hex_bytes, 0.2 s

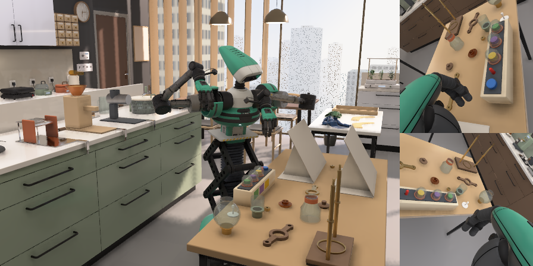R 36 294 1981, 0 100 1, 41 1 -91, 64, tips 15 7 124, 24 86 126, 7 86 125, -10 41 66, -22 39 59. L 352 449 2034, 1 100 -1, -12 1 99, 50, tips 15 -14 124, 24 -79 126, 6 -79 126, -10 -40 66, -21 -39 59. Base. Camera 1470, 0 21 98, 100 0 0

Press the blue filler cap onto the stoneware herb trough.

done
